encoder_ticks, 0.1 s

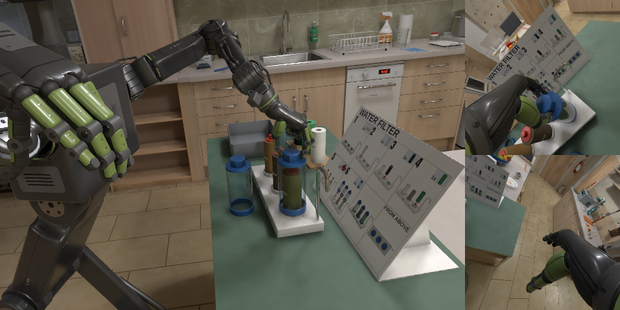R joints 39 111 6 117 112 -87 27, 310 -383 462, 0 0 -100, 100 0 0, 96, tips 15 -12 123, 21 106 124, 4 106 125, -13 107 122, -28 104 102. L joints 113 42 -117 113 64 -64 84, 511 160 215, -1 -2 -100, -100 -8 1, 39, tips 16 -19 124, 24 -73 126, 6 -74 125, -10 -42 57, -22 -41 51. Torso joints 441. Base. Camera 543 -652 595, -21 88 -42, 98 19 -9
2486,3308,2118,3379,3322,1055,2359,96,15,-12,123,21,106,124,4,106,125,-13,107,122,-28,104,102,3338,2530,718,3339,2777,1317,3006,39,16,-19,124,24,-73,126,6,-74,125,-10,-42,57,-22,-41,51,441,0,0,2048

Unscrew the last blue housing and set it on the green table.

2488,3307,2117,3380,3322,1055,2360,96,15,-12,123,21,106,124,4,106,125,-13,107,122,-28,104,102,3325,2438,734,3298,2813,1127,3279,24,17,-35,121,23,-63,124,6,-64,123,-10,-42,56,-21,-40,52,442,0,0,2048
